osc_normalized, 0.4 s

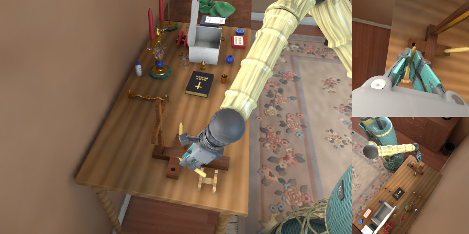R 661 85 122, 40 -3 -92, 3 -100 5, 11. Camera 540 538 818, 24 -65 -73, -94 -34 -1

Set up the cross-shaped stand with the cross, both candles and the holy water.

[0.077, -0.010, 0.085, -0.002, -0.445, -0.063, 0.86]
